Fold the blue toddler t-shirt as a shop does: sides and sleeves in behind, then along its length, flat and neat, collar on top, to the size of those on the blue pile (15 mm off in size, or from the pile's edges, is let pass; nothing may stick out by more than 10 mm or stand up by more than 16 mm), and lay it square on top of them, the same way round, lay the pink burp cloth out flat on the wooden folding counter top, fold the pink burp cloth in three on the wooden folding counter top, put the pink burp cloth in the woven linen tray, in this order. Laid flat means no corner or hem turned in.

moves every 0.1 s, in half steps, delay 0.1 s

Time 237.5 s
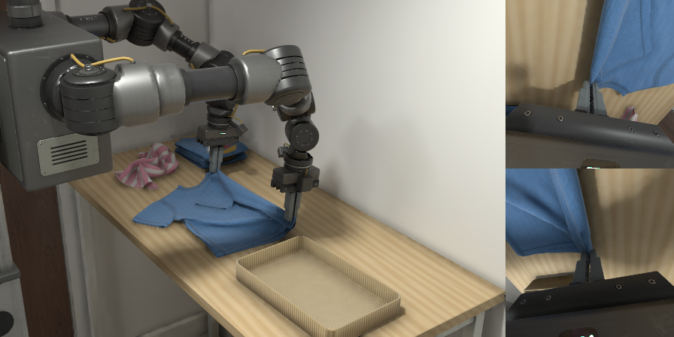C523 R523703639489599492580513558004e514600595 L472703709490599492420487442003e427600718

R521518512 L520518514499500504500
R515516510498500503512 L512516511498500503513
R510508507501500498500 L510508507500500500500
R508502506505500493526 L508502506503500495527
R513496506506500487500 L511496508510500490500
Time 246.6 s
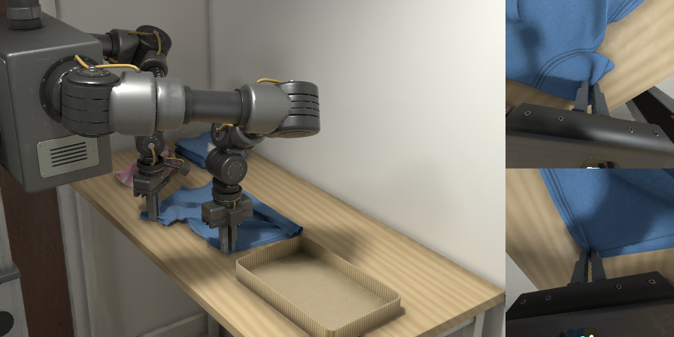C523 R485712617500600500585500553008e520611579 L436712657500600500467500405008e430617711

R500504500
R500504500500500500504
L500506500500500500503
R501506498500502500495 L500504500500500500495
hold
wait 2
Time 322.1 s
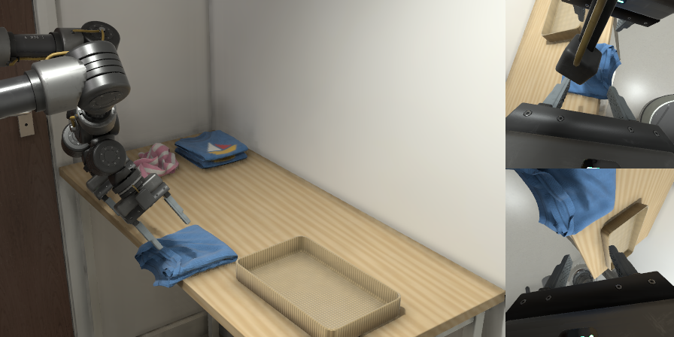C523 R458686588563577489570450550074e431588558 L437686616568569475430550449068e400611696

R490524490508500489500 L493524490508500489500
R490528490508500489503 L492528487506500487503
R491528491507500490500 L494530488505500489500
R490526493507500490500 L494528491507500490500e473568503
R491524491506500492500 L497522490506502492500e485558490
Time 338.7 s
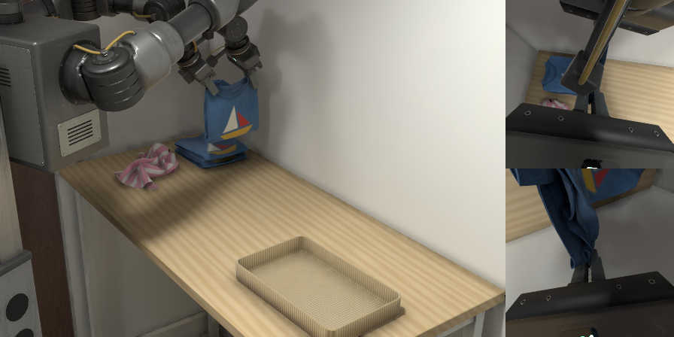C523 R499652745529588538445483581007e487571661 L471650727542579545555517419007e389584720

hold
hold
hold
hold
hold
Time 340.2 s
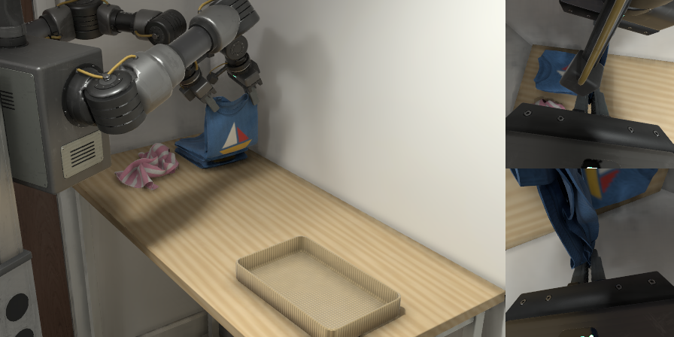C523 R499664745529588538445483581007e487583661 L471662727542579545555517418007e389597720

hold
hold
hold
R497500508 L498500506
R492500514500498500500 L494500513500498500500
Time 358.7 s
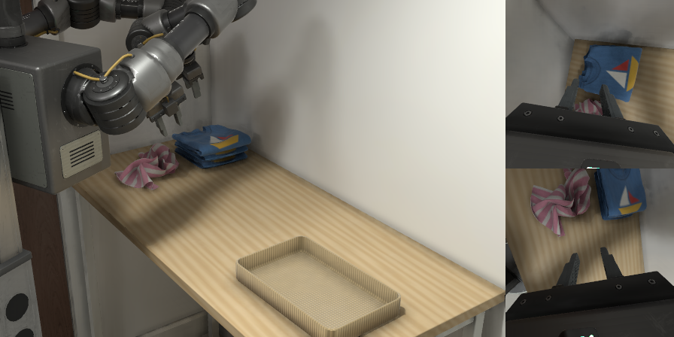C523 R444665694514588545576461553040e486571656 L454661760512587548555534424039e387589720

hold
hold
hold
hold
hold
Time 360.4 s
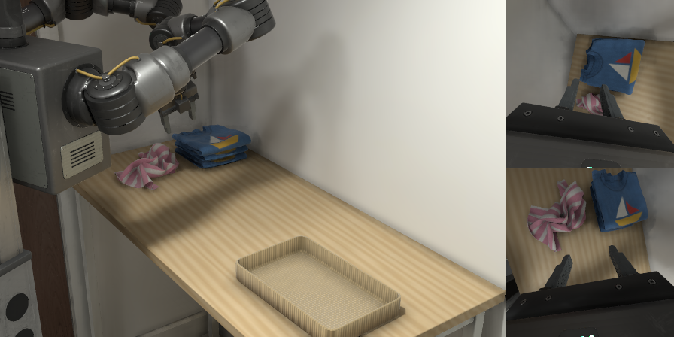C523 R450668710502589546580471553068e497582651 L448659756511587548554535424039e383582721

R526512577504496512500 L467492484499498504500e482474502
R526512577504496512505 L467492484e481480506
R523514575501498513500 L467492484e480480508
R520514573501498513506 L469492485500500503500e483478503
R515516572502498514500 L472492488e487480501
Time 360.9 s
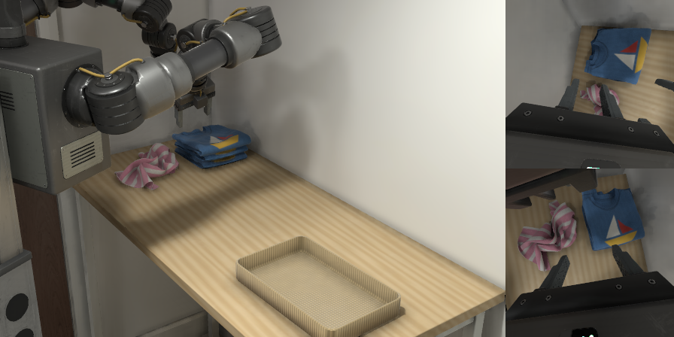C523 R456671730490588547581480554079e500591652 L440657752509587548554536424039e377575723

R514520571505498513505 L476496488
R513526575505498513500 L481496489
R512534580504498512505 L484496491499498502500
R509538580502498514500
R507538576504498515503
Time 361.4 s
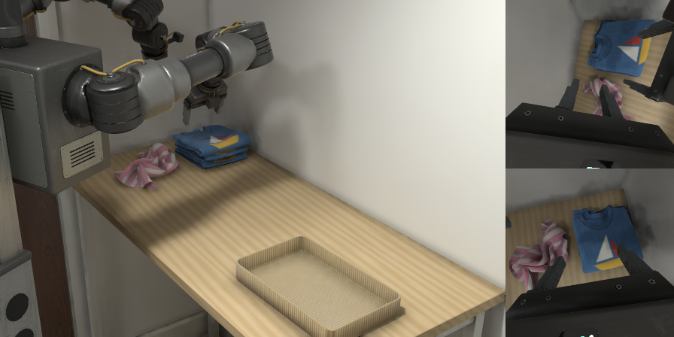C523 R460677749479585548582489556095e496601659 L434656749508587549554537425039e374571723

R506540568504498515500
R503538561504496512500 L500500500
R500536549504496512500
R496534534504498512500
R496534519
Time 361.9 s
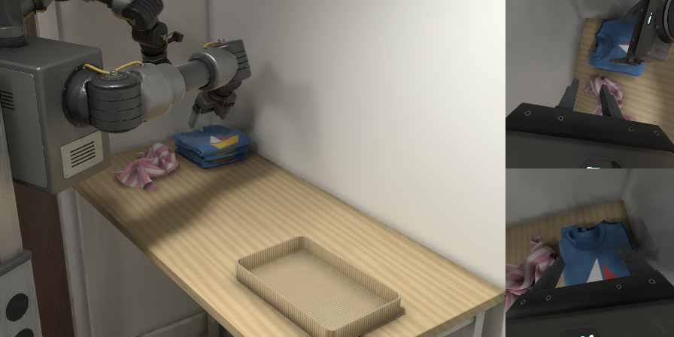C523 R462687765467581549581498558098e482614669 L434656749507587548555537425039e374571723

R496530512
R497528508
R497530505
R497526505
R498524503
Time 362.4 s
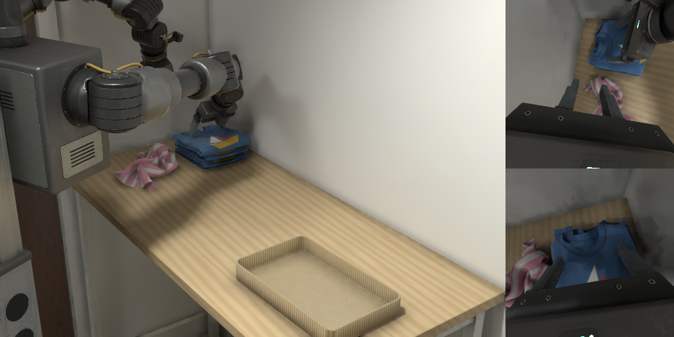C523 R461695769464579550581500559098e476622673 L434656749507587548555537425039e374571723

R498522503
R498518503
hold
R500504500
L500500500
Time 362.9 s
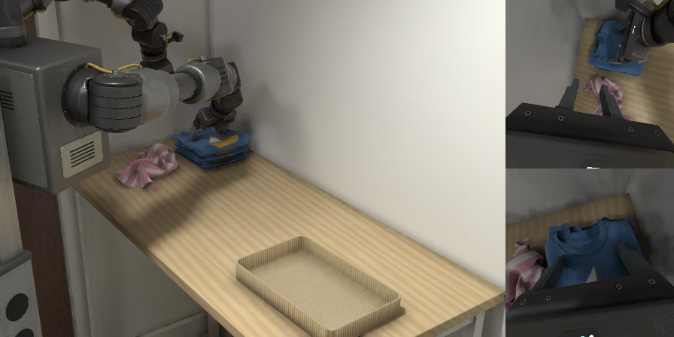C523 R461699769464579550581500558098e472625674 L433656749507587548555537425039e374571723

hold
hold
R498504503
R498504506
R496504509
R494504508
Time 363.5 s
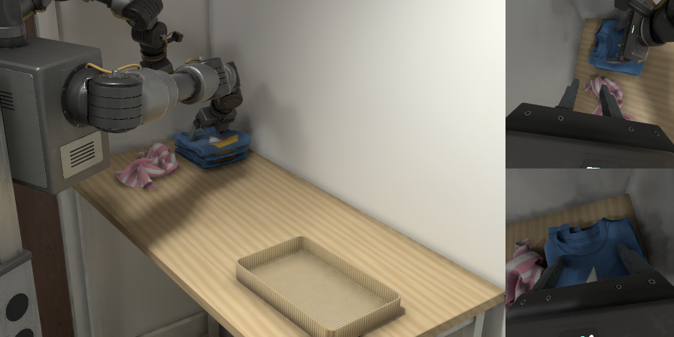C523 R461699770464579550581500558098e471626674 L433655749507587548555537425039e374571723

R496504509
R497504508e487504505
hold
R498502503
hold
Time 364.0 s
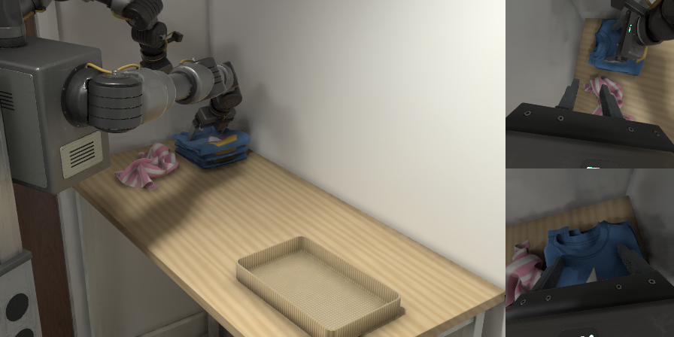C523 R460699771465579550581500558098e467626676 L433655749507587548555537425039e374571723

hold
hold
R498496499501502498500
R498486499502504497500
R498480499502504497500
R497476498505504496500
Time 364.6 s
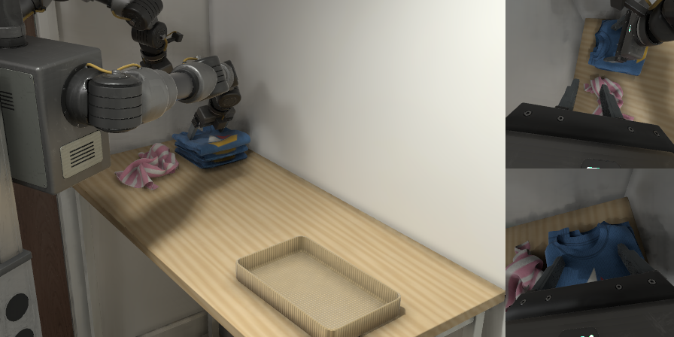C523 R460698771466579551582498557098e470625675 L433656749507587548555537425039e374571723

R492480497503504495500
R488484496503506495500
R482490497503506495500
R482492497503504495500
R481494499503504495500
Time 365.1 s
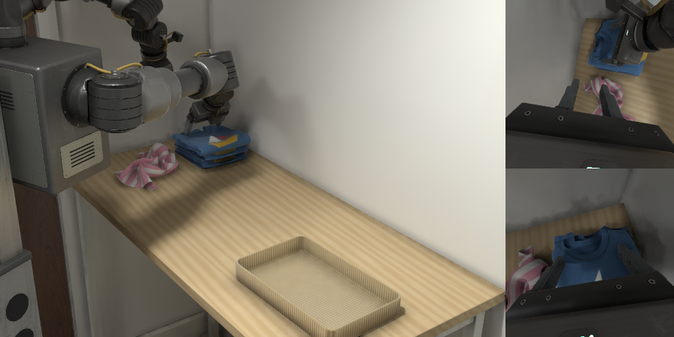C523 R458694771472579555584493553098e477621672 L433656749507587548555537425039e374571723

R486494500503504495500
R491496499
R497498500501502498500
R500500500
hold
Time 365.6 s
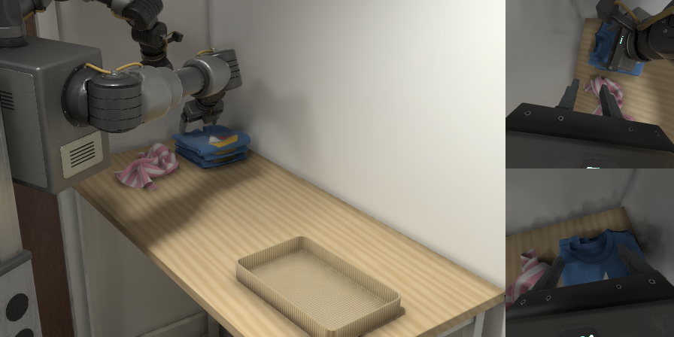C523 R455693771476578557585489551098e479619671 L433656749507587548555537425039e374571723

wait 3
R501500498
hold
hold
R500500500
hold
hold
R498506499
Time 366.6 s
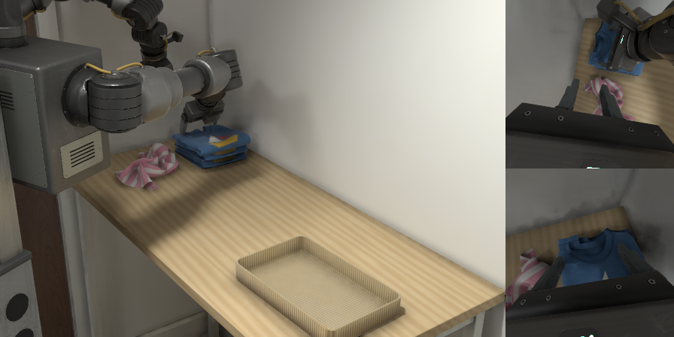C523 R455693771476578557586489551098e479619671 L434656749507587548555537425039e374571723

R497512498
R497518498
R497520498
R497518498
R497516498
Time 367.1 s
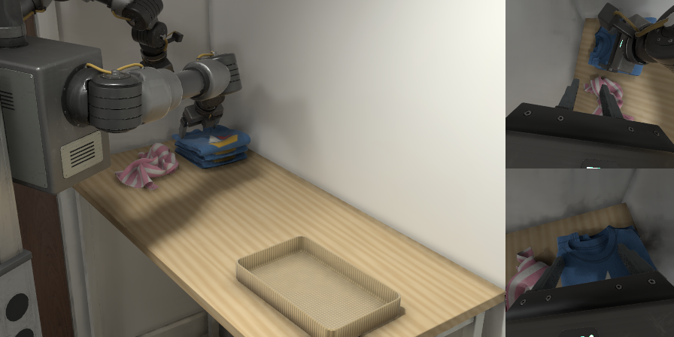C523 R454697770476578557586489551098e479622671 L434656749507587548555537425039e374571723

R497510500
R495504504
R494502508
R493502510
R493500510
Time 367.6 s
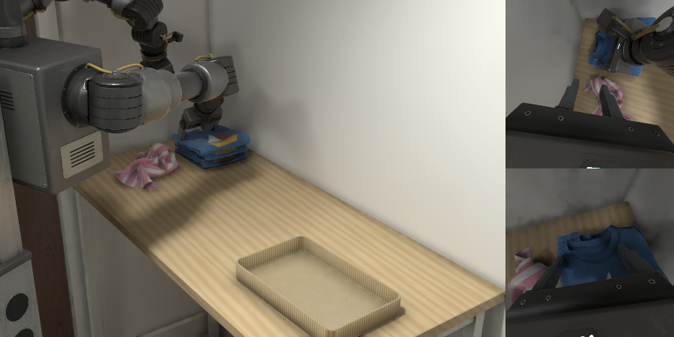C523 R453698771476578557586489551098e477623672 L434656749507587548555537425039e374571723

R494500508
R498502506
hold
hold
hold
hold
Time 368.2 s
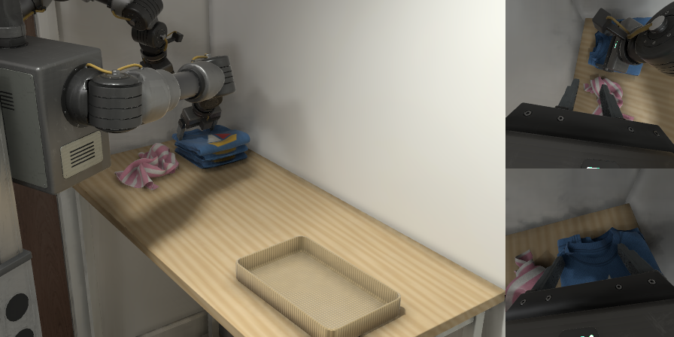C523 R452698772476578557585489551098e474624673 L434656749507587548555537425039e374571723

R499492502500498500497
R497484500499498502500
R494480501498498503491
R491480499498498503485
R488484499499496504500
R486490500498496506487
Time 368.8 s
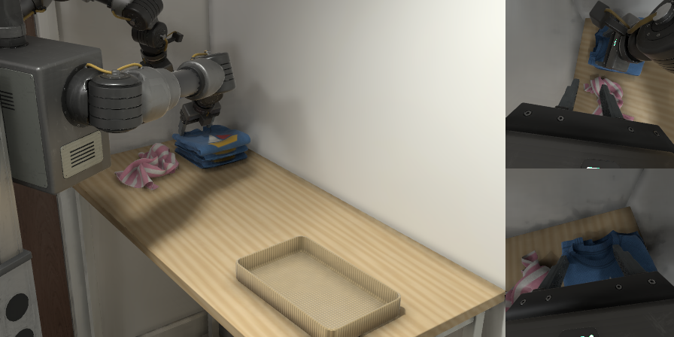C523 R451695772474579556585491552080e474622673 L434656749507587548555537425039e374571723

R483496500498496506500
R479496502498494506483
R477498501500494507500
R477498501500496507477
R483498500498496506500
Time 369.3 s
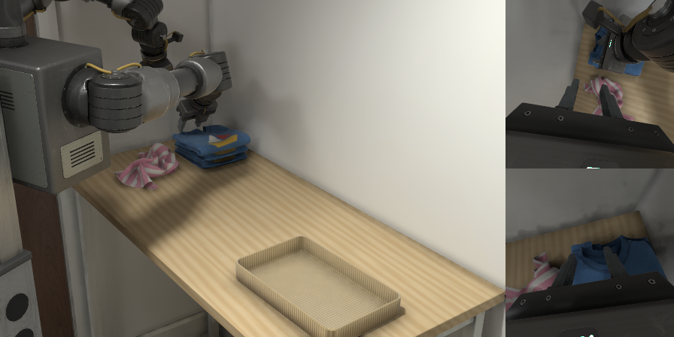C523 R447693773467578554583496556050e473621674 L433656749507587548555537425039e374571723

R486498500498496506500
hold
hold
R500498500
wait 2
R497506500
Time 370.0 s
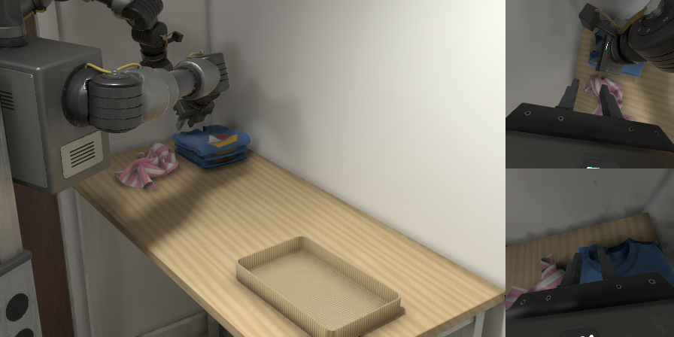C523 R444693773463577552581500558030e471622675 L434656749507587548555537425039e374571723

R496514502500500500497
R493522503
R495522504
R496522502
R494518501
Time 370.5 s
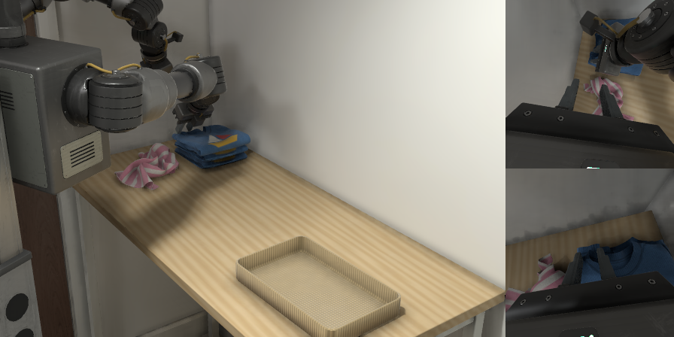C523 R443696773463577552581500558027e469625675 L433656749507587548555537425039e374571723

R497510500
hold
hold
R500500500500500500492
hold
hold
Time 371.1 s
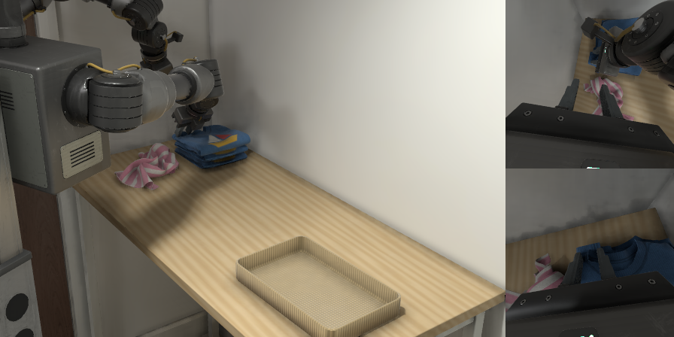C523 R442699773462577552581500558027e467627676 L434656749507587548555537425039e374571723

hold
R500500500500500500494
hold
hold
hold
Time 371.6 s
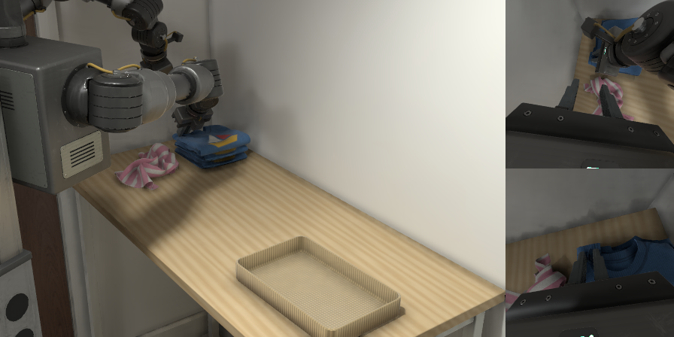C523 R442699773462577552581500558013e467627676 L433656749507587548555537425039e374571723

R500500500500500500495
hold
hold
hold
R500498500500500500497
hold
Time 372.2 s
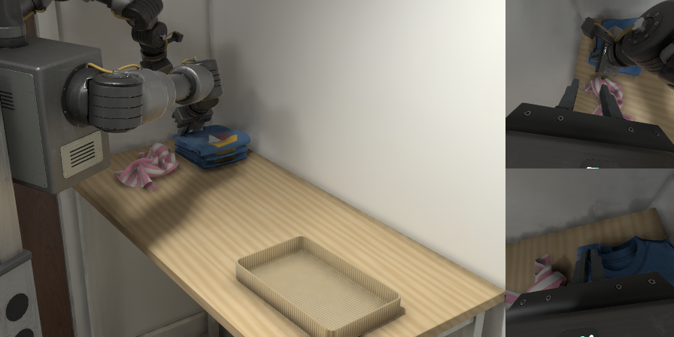C523 R442699773462577552581500558007e467627676 L433656749507587548555537425039e374571723

hold
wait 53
R499498502
R498494503
R497488505
R495486504
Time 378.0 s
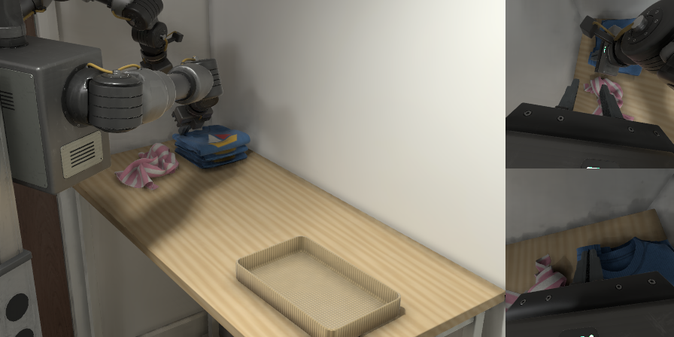C523 R442698774462577552581500558003e466626676 L434656749507587548555537425039e374571723

R495486504
R496490502
hold
hold
hold
R496500502
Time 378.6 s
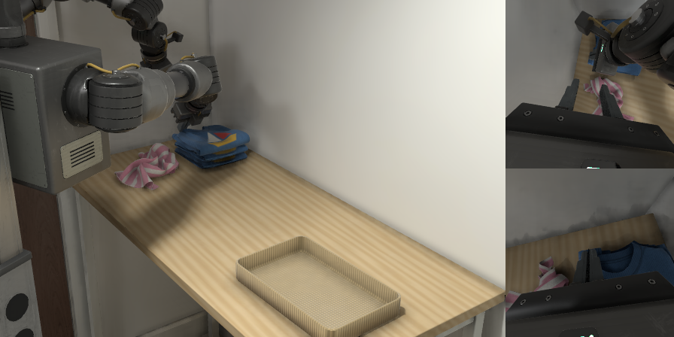C523 R442696774462577552581500558003e466625677 L434656749507587548555537425039e374571723

R495500504
R494500505503500500500
R495498507
R494498508502500501500
R493498507503500502500
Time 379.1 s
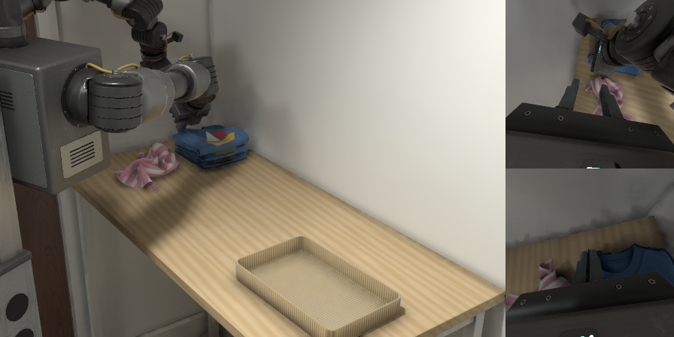C523 R440696776462576553581500558003e464625677 L434656749507587548555537425039e374571723

R493500507
R493500507502500501500
R493500507502500501500
R494500505
hold
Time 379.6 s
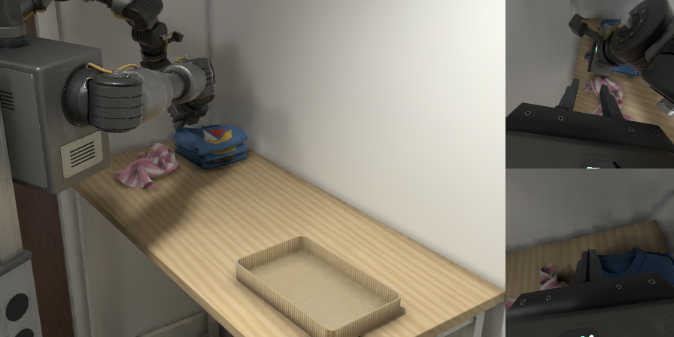C523 R438696777461575554581500558003e461626678 L433656749507587548555537425039e374571723

hold
hold
R500504500
R497506500
R496510502
R496508502500500500514
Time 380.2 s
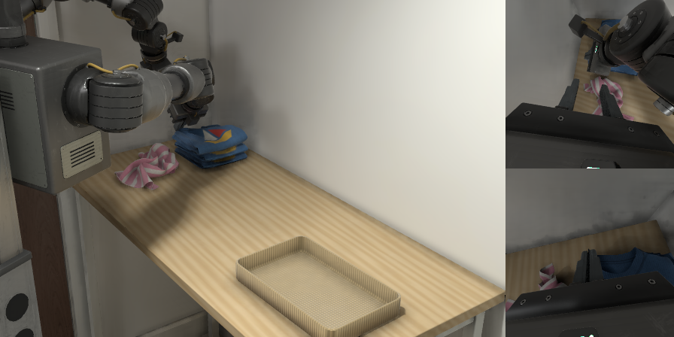C523 R438696778461575554581500558003e460627678 L434656749507587548555537425039e374571723

hold
R498500499500500500525
hold
R501496498500500500510
R501488498
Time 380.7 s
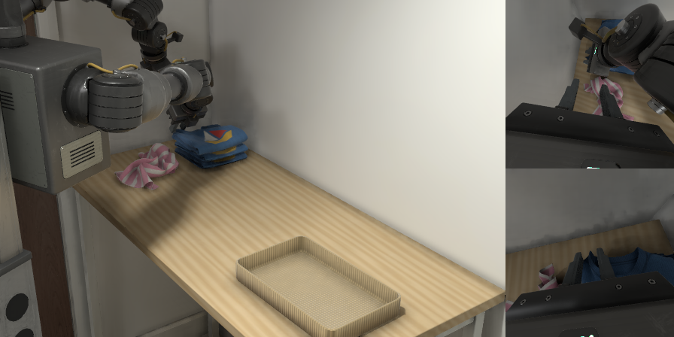C523 R438697778461575554581500558028e459628678 L433656749507587548555537425039e374571723

R501478498500500500503
R502468497
R504464498
R504466498
R501472498
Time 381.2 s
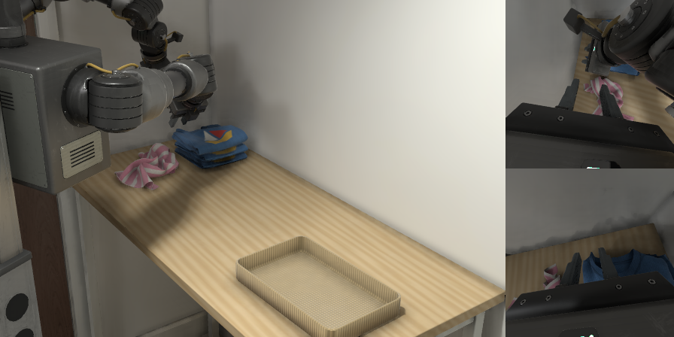C523 R438691778461575554581500558032e463624678 L433656749507587548555537425039e374571723

R503482500
R501494498500500500503
hold
hold
hold
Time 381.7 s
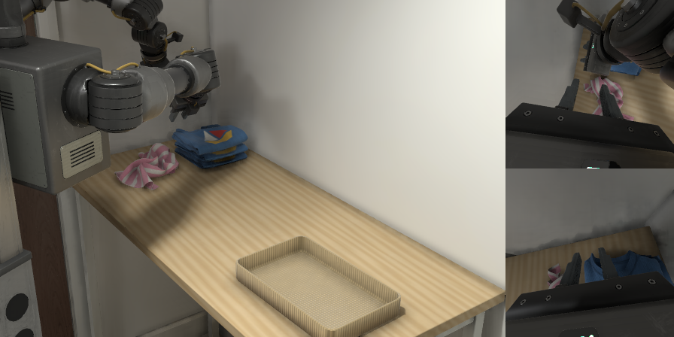C523 R439688777461575554581500558032e465621677 L433656749507587548555537425039e374571723

hold
hold
R508498489500500497500 L498496503
R516496477501502496505e548484480 L498494506
R525492464499504494500 L499492512
R528492456499504494503 L499490512
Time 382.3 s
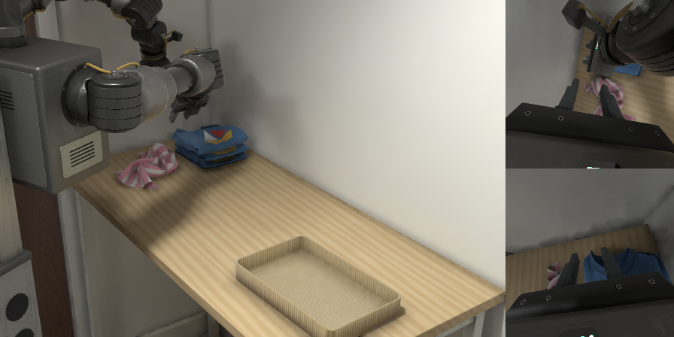C523 R440688775463575554582499558040e470620676 L433655750507587548555537425039e373571724

R533490450499504494500 L498488513
R531490449499502494503 L497486515
R533490447499504494500 L497486518
R530492450499504494503 L497486518
R528494456499502494500 L497488515
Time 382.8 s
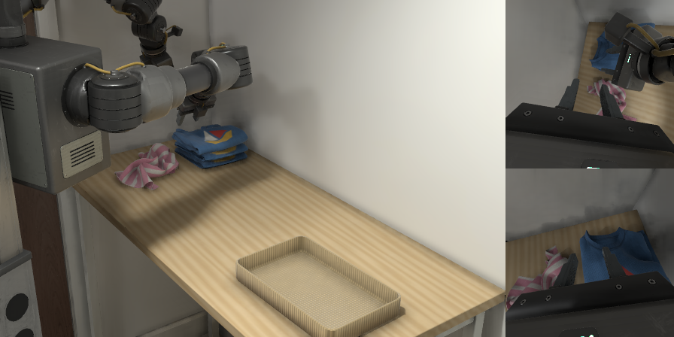C523 R448685763469577555584495554046e487616666 L433652754507587548555537425039e372570724

R523496465499504494505 L497488515
R518500468501508488500e523482482 L498490513
R512502472502510480505 L497492510
R507502473503512475500
R505504472503514475505
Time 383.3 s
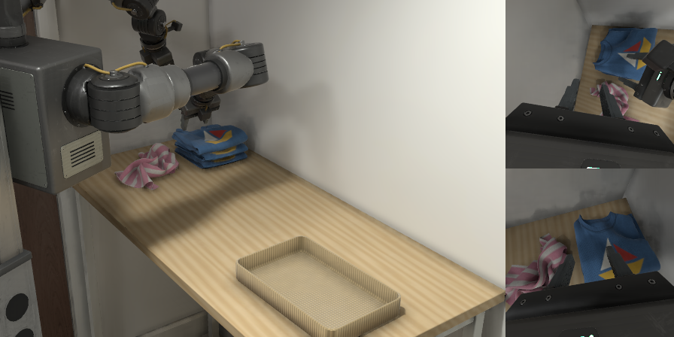C523 R454685754480579558586486550059e495612660 L432650757507587548554537425039e370569725

R502504472503514478500
R499506474503514478504
R497506476503514475500
R496506478503514475500
R499506484503514475500
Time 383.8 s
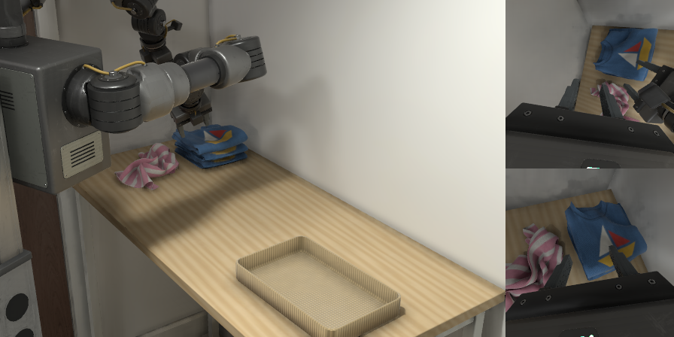C523 R454686747504579561586466538068e492609662 L432649758507587548554537425039e370569725

R500506490503512475500
R499510494502504477500
R500514497501498478500
R500520500499494480500
R499526502499492480500
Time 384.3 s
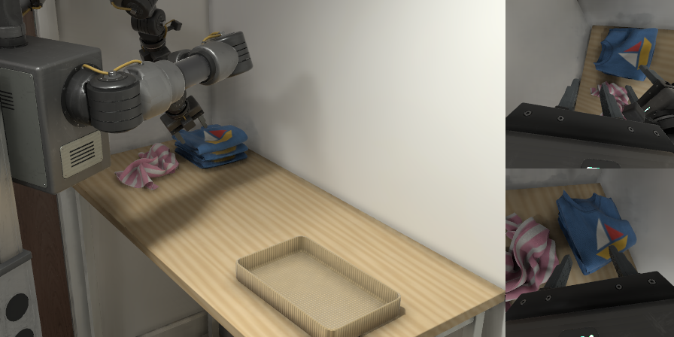C523 R454688744524574562579448532068e484609668 L432649758507587548555537425039e370569725

R499530502499492480500e470508518
R500532500499492477500e469514520
R499528502499492477500e470518518
R500528500499494480500e471520514
R500522503499494480500
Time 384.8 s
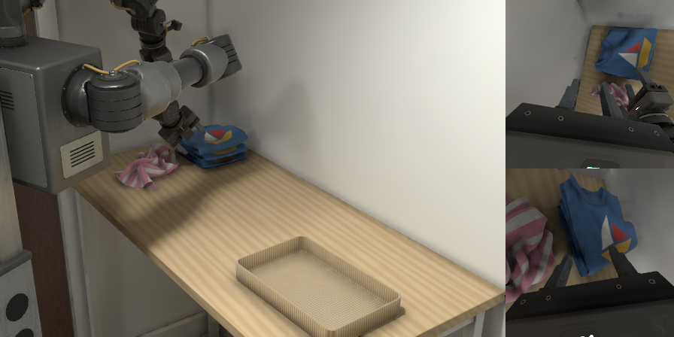C523 R454695745533570564566435537068e477612673 L432649758507587548555537425039e370569725

R502518501499494480500
R500510500499496487500
hold
hold
hold
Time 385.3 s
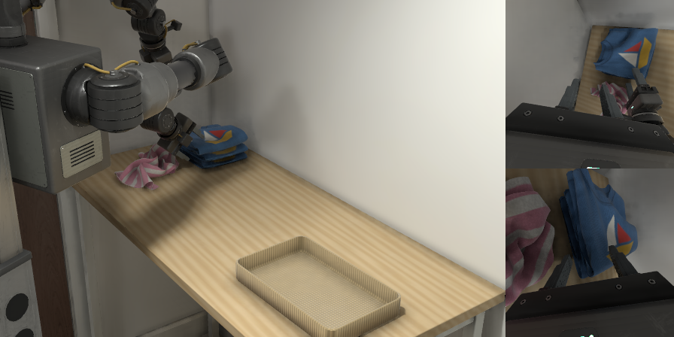C523 R454699745539565565556427540068e471615675 L432649758507587548555537425039e370569725

R504500501
R509500501
R513498502500500500496
R513498502
R512500501
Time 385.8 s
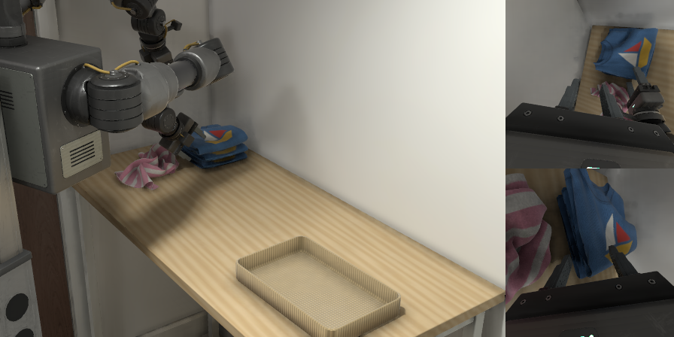C523 R456699745539565565556427540066e472615675 L432649758507587548555537425039e370569725

R512500501500500500497
R512500501
R512498501
R510500500
hold
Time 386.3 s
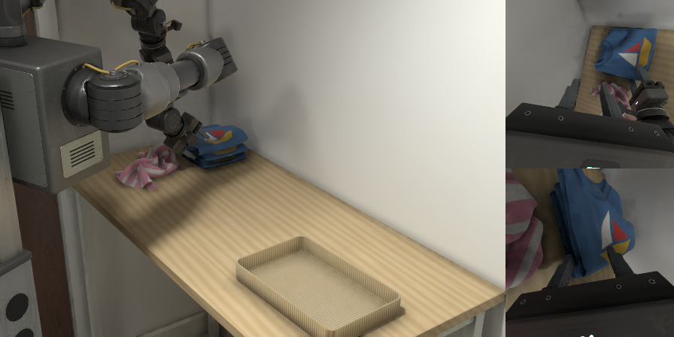C523 R459699746539565565556427540061e475614674 L432649758507587548555537425039e370569725

hold
R500500500
hold
R500500500500500500497
R502498501
R502498501500500500494
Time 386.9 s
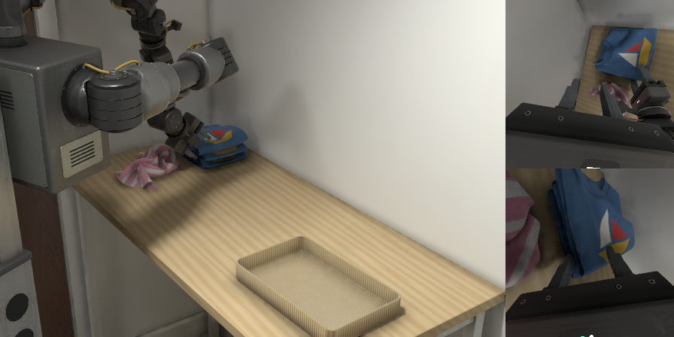C523 R460699746539565565556427540058e475614673 L432649758507587548555537425039e370569725

R503498502
R502498501500500500492
hold
R498498499501500498490
R497498498
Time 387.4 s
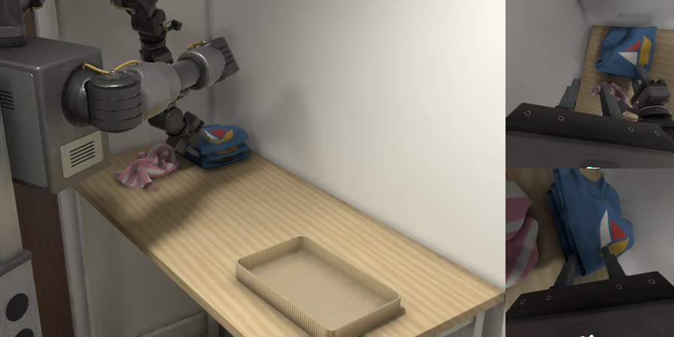C523 R460699746539565565556427540039e475614673 L432649758507587548555537425039e370569725

R495498497500500500490
R495498497
R495500497500500500490
R495502497500500500490
R495502497500500500492
